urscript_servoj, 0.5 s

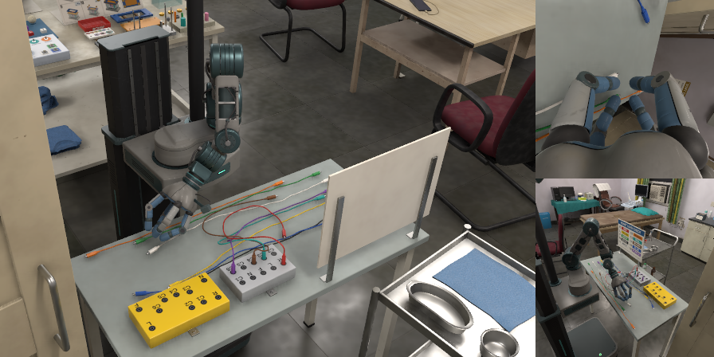R joints -79 113 28 137 39 -17 97, 295 -219 64, 6 -76 -64, -67 -51 55, 29, tips 0 -24 158, 24 0 157, 0 24 157, -24 0 157. Torso joints 580. Base. Camera 1520 -892 1289, -60 53 -60, 63 77 5
servoj([-1.3746, 1.9681, 0.4937, 2.3967, 0.6807, -0.3040, 1.6993])
rq_move(209)
set_thumb([0.000, -0.024, 0.158])
set_index([0.024, 0.000, 0.157])
set_middle([0.000, 0.024, 0.157])
set_ring([-0.024, 0.000, 0.157])
set_torso([0.580])
set_base([0.000, 0.000, 0.0000])

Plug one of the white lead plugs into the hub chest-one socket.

servoj([-1.3330, 2.0350, 0.6361, 2.3474, 0.6065, -0.4873, 1.6015])
rq_move(212)
set_thumb([0.000, -0.021, 0.158])
set_index([0.022, 0.000, 0.158])
set_middle([0.000, 0.022, 0.157])
set_ring([-0.022, 0.000, 0.157])
set_base([0.000, 0.000, -0.0002])
